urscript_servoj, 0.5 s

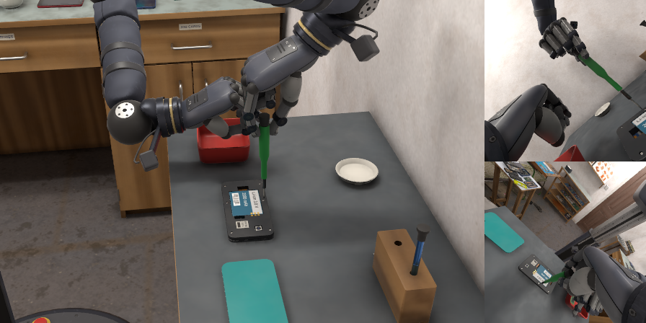R joints 75 7 -104 52 110 -101 -155, 488 -79 1020, -7 8 -99, -95 -31 4, 0, tips 15 38 124, 15 63 125, 7 45 62, -10 43 56, -22 42 51. L joints 20 12 -85 74 -76 -87 106, 482 34 961, 84 22 -49, -51 4 -86, 0, tips 21 -44 81, 17 -48 124, 6 -44 74, -10 -40 66, -23 -38 60. Torso joints 920. Base. Camera 509 -868 1489, -6 83 -56, 100 7 -1
servoj([1.3043, 0.1230, -1.8222, 0.9111, 1.9217, -1.7592, -2.7011]) # right
rq_move(254) # right
set_thumb([0.015, 0.038, 0.124]) # right
set_index([0.015, 0.063, 0.125]) # right
set_middle([0.007, 0.045, 0.062]) # right
set_ring([-0.010, 0.043, 0.056]) # right
set_little([-0.022, 0.042, 0.051]) # right
servoj([0.3413, 0.2105, -1.4750, 1.2970, -1.3348, -1.5128, 1.8507]) # left
rq_move(255) # left
set_thumb([0.021, -0.044, 0.081]) # left
set_index([0.017, -0.048, 0.124]) # left
set_middle([0.006, -0.044, 0.074]) # left
set_ring([-0.010, -0.040, 0.066]) # left
set_little([-0.023, -0.038, 0.060]) # left
set_torso([0.920])
set_base([0.000, 0.000, 0.0000])

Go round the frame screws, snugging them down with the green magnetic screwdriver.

servoj([1.3017, 0.1043, -1.8267, 0.8814, 1.9201, -1.7766, -2.7031]) # right
rq_move(255) # right
set_thumb([0.015, 0.059, 0.115]) # right
set_index([0.019, 0.041, 0.116]) # right
set_ring([-0.011, 0.042, 0.056]) # right
servoj([0.3412, 0.2096, -1.4752, 1.2966, -1.3350, -1.5131, 1.8500]) # left
set_index([0.017, -0.048, 0.125]) # left
set_middle([0.006, -0.044, 0.075]) # left
set_base([0.000, 0.000, -0.0002])
